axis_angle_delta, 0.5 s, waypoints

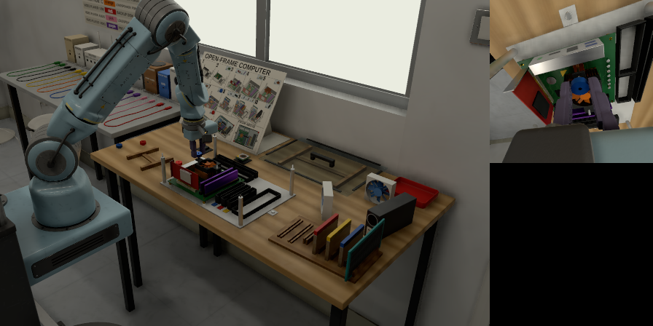R 484 -21 89, 0 0 -100, 100 -8 0, 21. Base. Camera -375 -1028 742, 65 60 -46, 68 -73 0

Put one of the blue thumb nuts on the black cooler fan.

position: 0.1 -0.3 -0.4; rotation: 0.00 0.00 1.00 18.5; gripper: 0.0
base: 0.0 0.0 0.0
